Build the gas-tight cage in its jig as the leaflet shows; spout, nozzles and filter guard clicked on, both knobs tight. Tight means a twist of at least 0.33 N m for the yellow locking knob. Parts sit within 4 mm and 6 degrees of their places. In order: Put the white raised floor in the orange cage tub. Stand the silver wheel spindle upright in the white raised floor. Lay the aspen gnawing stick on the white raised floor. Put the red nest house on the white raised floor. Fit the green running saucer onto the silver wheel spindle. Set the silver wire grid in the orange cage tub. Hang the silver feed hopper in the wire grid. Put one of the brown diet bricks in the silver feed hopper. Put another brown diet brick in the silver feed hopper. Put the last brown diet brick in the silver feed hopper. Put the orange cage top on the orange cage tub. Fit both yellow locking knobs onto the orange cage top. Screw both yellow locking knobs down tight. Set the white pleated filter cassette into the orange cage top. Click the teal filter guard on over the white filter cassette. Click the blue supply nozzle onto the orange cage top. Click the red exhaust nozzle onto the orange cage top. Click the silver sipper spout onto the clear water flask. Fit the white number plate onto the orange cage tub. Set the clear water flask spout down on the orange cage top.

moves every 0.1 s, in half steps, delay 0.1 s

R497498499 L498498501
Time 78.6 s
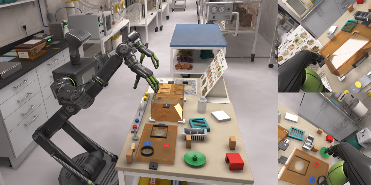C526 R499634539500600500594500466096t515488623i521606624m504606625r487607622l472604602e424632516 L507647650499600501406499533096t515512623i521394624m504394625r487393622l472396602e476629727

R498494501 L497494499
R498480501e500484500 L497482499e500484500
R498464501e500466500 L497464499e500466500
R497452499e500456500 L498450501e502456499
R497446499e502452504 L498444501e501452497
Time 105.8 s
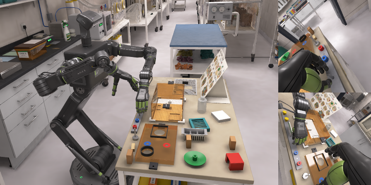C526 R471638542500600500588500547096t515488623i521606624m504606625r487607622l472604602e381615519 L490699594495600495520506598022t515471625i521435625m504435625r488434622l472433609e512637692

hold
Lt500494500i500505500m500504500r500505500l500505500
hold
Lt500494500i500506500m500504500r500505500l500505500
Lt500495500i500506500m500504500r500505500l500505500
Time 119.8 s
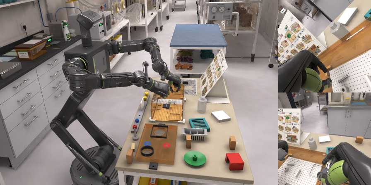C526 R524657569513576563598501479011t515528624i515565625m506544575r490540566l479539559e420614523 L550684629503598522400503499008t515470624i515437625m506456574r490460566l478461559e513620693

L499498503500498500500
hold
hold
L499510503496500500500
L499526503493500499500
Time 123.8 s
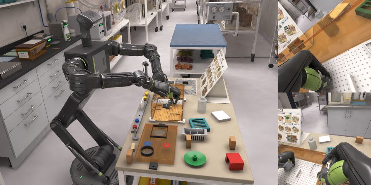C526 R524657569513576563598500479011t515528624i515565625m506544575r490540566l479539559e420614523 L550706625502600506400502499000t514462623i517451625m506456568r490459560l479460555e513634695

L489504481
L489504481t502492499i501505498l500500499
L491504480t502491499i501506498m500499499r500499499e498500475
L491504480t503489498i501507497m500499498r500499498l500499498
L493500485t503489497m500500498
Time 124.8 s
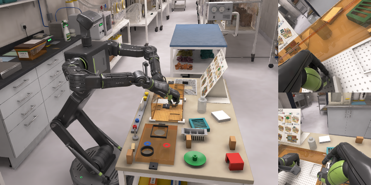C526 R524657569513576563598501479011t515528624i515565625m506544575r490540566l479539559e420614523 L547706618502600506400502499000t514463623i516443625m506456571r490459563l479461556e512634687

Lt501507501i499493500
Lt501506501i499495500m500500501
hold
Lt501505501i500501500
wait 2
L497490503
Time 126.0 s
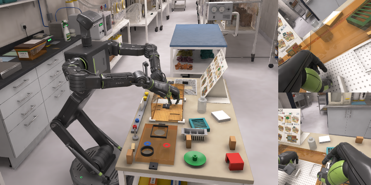C526 R524657569513576563598501479011t515528624i515565625m506544575r490540566l479539559e420614523 L546701619502600505400502505011t515472625i515436625m507456574r490460566l479461559e513631692

L482468532493540503500e499476572
L486478524495528502500
L492490512499514503500
hold
hold
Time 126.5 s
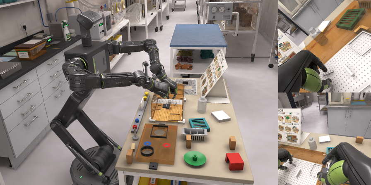C526 R524657569513576563598500479011t515528624i515565625m506544575r490540566l479539559e420614523 L543694625500600501406500534009t515470625i515436625m507456574r490460566l479461559e513626707

L498500501
hold
hold
Lt500501500i500498501
Lt500509501i499488502
Lt500524502i499473502
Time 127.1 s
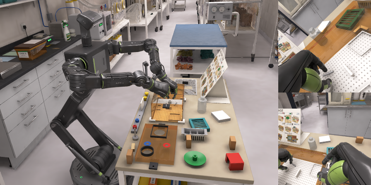C526 R524657569513576563598501479011t515528624i515565625m506544575r490540566l479539559e420614523 L543694625500600501406499534010t515471625i515435626m507456574r490460566l479461559e513626707

Lt500536499i500465498
Lt501533497i501470496
hold
Lt500510498
hold
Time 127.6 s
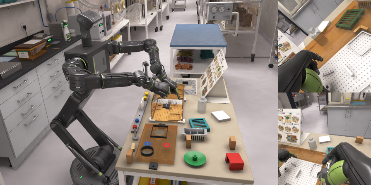C526 R524657569513576563598501479011t515528624i515565625m506544575r490540566l479539559e420614523 L543694625500600501406499534070t515510623i515395624m506456574r490460566l479461559e513626707

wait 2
Lt500488502i500512502
Lt501483500i500517499
Lt500485499i500516497
Lt500490494i500512489
Lt500489487i501512484
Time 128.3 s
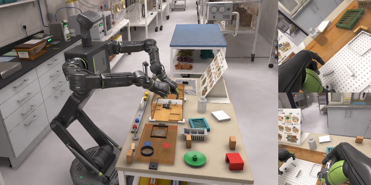C526 R524657569513576563598501479011t515528624i515565625m506544575r490540566l479539559e420614523 L543694625500600501406499534047t515496623i515412622m506456574r490460566l479461559e513626707

Lt501489485i501511487
Lt501489488i501510493
Lt501488493i501509498
Li501511500
Lt501489499i501505500
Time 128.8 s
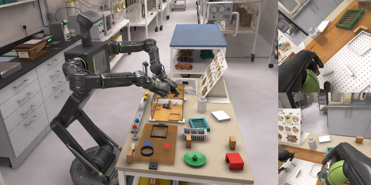C526 R524657569513576563598501479011t515528624i515565625m506544575r490540566l479539559e420614523 L543694625500600501406499534021t516479607i517430608m506456574r490460566l479461559e513626707

Li501505500
hold
Lt499506500i500504499m500500499r500500499
Lt500502500i500501500m499500500r501500500
Lt500502500r501500500
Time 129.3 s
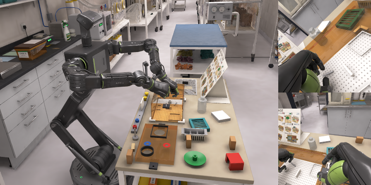C526 R524657569513576563598501479011t515528624i515565625m506544575r490540566l479539559e420614523 L543694625500600501406499534012t517473606i518437608m506456574r490460566l479461559e513626707

Lt501497499i501502499m500500499r500500499l500500499
Lt501496500i500499500m500500501r499500500l501500500
Lt500499499i500502499m501500500
Lt500497499i500503499m500500498r500500498l500500499
L503502501t499500500i500501500m500499500r500500501l500500501
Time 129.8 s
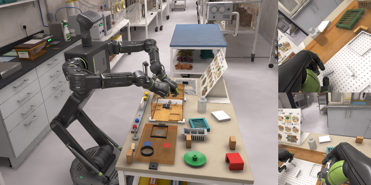C526 R524657569513576563598501479011t515528624i515565625m506544575r490540566l479539559e420614523 L543694625500600501406499534009t518471606i518437607m506457574r490460566l479461559e513626707

L507506501500502500500t500497500i500502500m500500499r500500499l500500499
L510508502t500500501i499497501m500500502r500500501l500500501
L510508502
L509506500r500500501
L509504500
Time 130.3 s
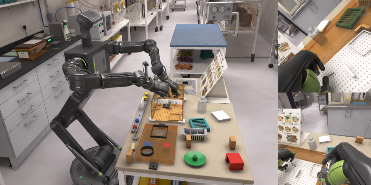C526 R524657569513576563598501479011t515528624i515565625m506544575r490540566l479539559e420614523 L545696625500600501406499534008t517469606i518437608m506456574r490460566l478461559e513627707

L503502503
L499500503
hold
hold
L503508501500504500500
L509520500500508500500
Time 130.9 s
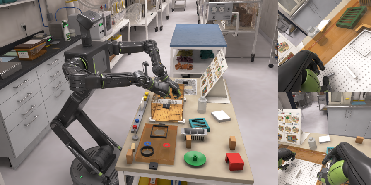C526 R524657569513576563598500479011t515528624i515565625m506544575r490540566l479539559e420614523 L546697625500600501406499535008t517469606i518436608m506456574r490460566l478461560e513628707

L513532501498510501500
L515536500498512501500
L512536501
L504532500499504498500e500516489
L498526501e499508494
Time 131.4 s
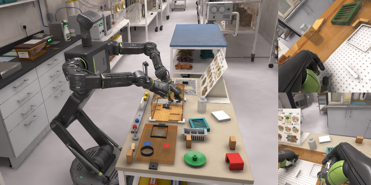C526 R524657569513576563598501479011t515528624i515565625m506544575r490540566l479539559e420614523 L549706624499600501409499542008t517469606i518436608m506456574r490460566l478461560e513633706

L499520503
L499514503
L499508503500500500500
L499504503
L499502503
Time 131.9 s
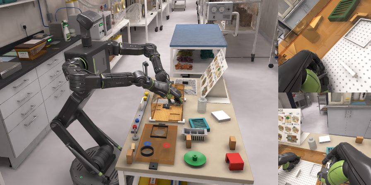C526 R524657569513576563598501479011t515528624i515565625m506544575r490540566l479539559e420614523 L550711624500600501410499543008t518469606i518436608m506456574r490460566l478461560e513635705

hold
Lt500495500i501504500
hold
Li501504500
Li500504501
Li500504501
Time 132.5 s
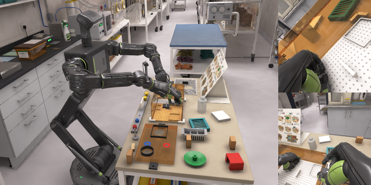C526 R524657569513576563598500479011t515528624i515565625m506544575r490540566l479539559e420614523 L550711624500600501410499543002t518465606i519440607m506456574r490460566l478461560e513635705

Lt500504500i500504501
Li500505500
hold
Li501505500
Lt500498499i500501499m500500499r500500499
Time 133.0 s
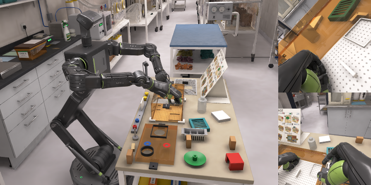C526 R524657569513576563598501479011t515528624i515565625m506544575r490540566l479539559e420614523 L550711624500600501410499543002t518468606i519446608m506457574r490460566l478461560e513635705

Lt500495499i500502499m500500497r500500497l501500497
hold
Li500502499m500500497r500500497
Lt500497499m500500497r500500497l501500498
Lt500497499i501503499m500500497r500500497l500500498
